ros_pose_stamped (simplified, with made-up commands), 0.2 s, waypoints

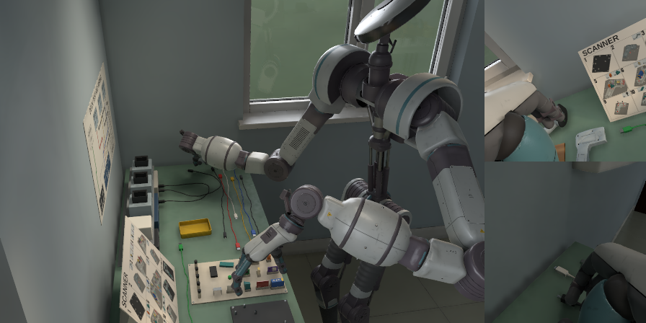R 312 -828 772, 3 -42 -91, -100 2 -4, 10, tips 24 37 133, 26 80 136, 8 54 93. L 604 274 1052, 0 0 -100, -100 0 0, 119, tips 21 14 152, 30 -130 154, 6 -130 154. Base. Camera 1069 1058 1911, -40 -78 -49, -89 46 1
right_pose: {position: {x: 0.3122, y: -0.8278, z: 0.7720}, orientation: {x: 0.679, y: -0.703, z: 0.163, w: 0.137}}
right_gripper: {position: 0.0101}
right_thumb: {thumb_x: 0.0244, thumb_y: 0.0365, thumb_z: 0.1332}
right_index: {index_x: 0.0259, index_y: 0.0799, index_z: 0.1356}
right_middle: {middle_x: 0.0080, middle_y: 0.0543, middle_z: 0.0929}
left_pose: {position: {x: 0.6041, y: 0.2738, z: 1.0522}, orientation: {x: -0.707, y: 0.707, z: 0.000, w: 0.000}}
left_gripper: {position: 0.1190}
left_thumb: {thumb_x: 0.0214, thumb_y: 0.0135, thumb_z: 0.1519}
left_index: {index_x: 0.0299, index_y: -0.1296, index_z: 0.1536}
left_middle: {middle_x: 0.0058, middle_y: -0.1301, middle_z: 0.1545}
base: {forward: 0.0000, left: 0.0000, turn_left: 0.000}

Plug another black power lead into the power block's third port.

right_pose: {position: {x: 0.2880, y: -0.8190, z: 0.7621}, orientation: {x: 0.606, y: -0.767, z: 0.145, w: 0.152}}
right_gripper: {position: 0.0103}
right_thumb: {thumb_x: 0.0236, thumb_y: 0.0371, thumb_z: 0.1335}
right_index: {index_x: 0.0258, index_y: 0.0798, index_z: 0.1356}
right_middle: {middle_x: 0.0080, middle_y: 0.0544, middle_z: 0.0931}
left_pose: {position: {x: 0.6042, y: 0.2734, z: 1.0517}, orientation: {x: -0.707, y: 0.707, z: 0.000, w: 0.000}}
left_thumb: {thumb_x: 0.0213, thumb_y: 0.0135, thumb_z: 0.1519}
base: {forward: 0.0001, left: 0.0000, turn_left: 0.000}
